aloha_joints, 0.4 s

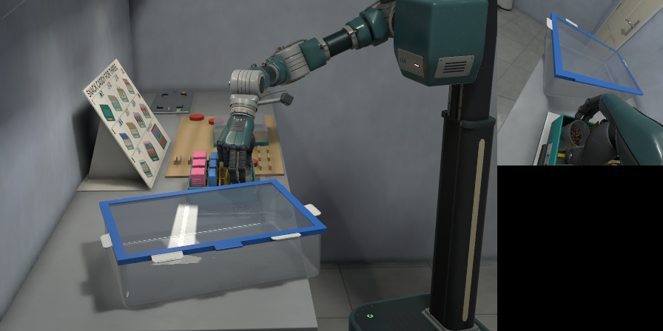R joints 68 5 -73 65 65 -58 -2, 617 175 82, -1 -1 -100, 53 85 -1, 47, tips 16 16 124, 24 77 125, 6 78 125, -10 40 63, -21 40 57. Torso joints 684. Base. Camera 1013 1654 644, -25 -91 -33, -96 27 -2
[1.194, 0.086, -1.268, 1.143, 1.134, -1.006, -0.031, 0.49, 0.016, 0.016, 0.124, 0.024, 0.077, 0.125, 0.006, 0.078, 0.125, -0.010, 0.040, 0.063, -0.021, 0.040, 0.057, 0.684, 0.000, 0.000, 0.000]

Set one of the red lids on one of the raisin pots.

[1.219, 0.094, -1.253, 1.168, 1.144, -1.039, -0.016, 0.66, 0.015, 0.006, 0.124, 0.024, 0.088, 0.125, 0.006, 0.088, 0.125, -0.010, 0.040, 0.066, -0.021, 0.040, 0.059, 0.684, 0.000, 0.000, 0.000]
